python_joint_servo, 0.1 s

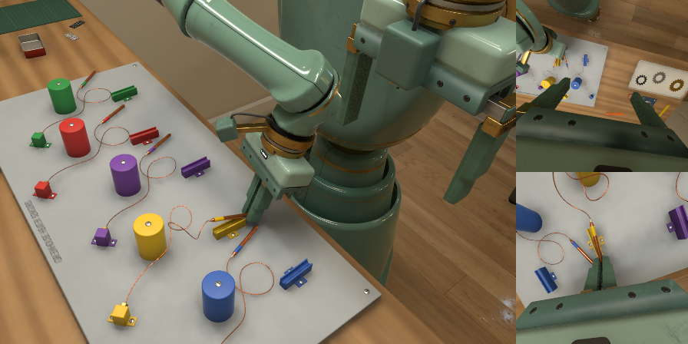R joints 93 -18 -100 80 -148 107 77, 422 158 23, 31 -6 -95, -19 -98 0, 5. L joints 2 133 19 111 160 -95 57, 421 346 282, 0 0 -100, 0 100 0, 110. Torso joints 247. Camera 707 499 521, -47 -55 -69, -79 60 6
right.servo_j([1.626, -0.322, -1.740, 1.393, -2.587, 1.873, 1.350])
right.gripper.move(0.005)
left.servo_j([0.030, 2.325, 0.323, 1.945, 2.793, -1.654, 0.997])
left.gripper.move(0.110)
torso.move(0.247)

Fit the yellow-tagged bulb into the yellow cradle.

right.servo_j([1.608, -0.287, -1.696, 1.373, -2.508, 1.835, 1.233])
right.gripper.move(0.000)
